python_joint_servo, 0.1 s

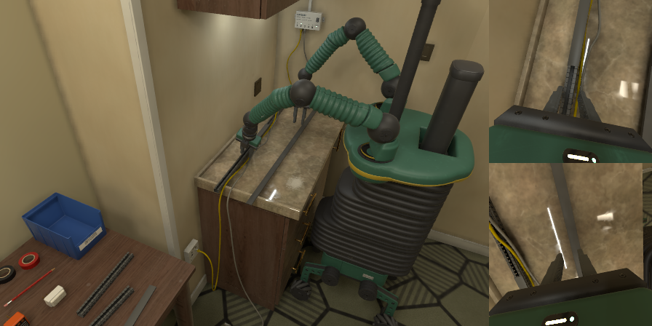R joints 17 42 13 108 -15 32 -84, 482 -241 109, 0 2 -100, -100 1 0, 33. L joints 18 65 28 80 -11 28 -91, 632 112 71, 22 -32 -92, -97 1 -23, 36. Torso joints 668. Base. Camera 77 1329 999, 34 -73 -60, -90 -43 1
right.servo_j([0.301, 0.734, 0.232, 1.878, -0.258, 0.554, -1.464])
right.gripper.move(0.033)
left.servo_j([0.308, 1.128, 0.491, 1.390, -0.191, 0.488, -1.582])
left.gripper.move(0.036)
torso.move(0.668)
base.move(0.000, 0.000, 0.000)

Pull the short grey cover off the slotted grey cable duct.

right.servo_j([0.205, 0.769, 0.245, 1.770, -0.246, 0.623, -1.393])
right.gripper.move(0.030)
left.servo_j([0.262, 1.201, 0.483, 1.180, -0.168, 0.740, -1.555])
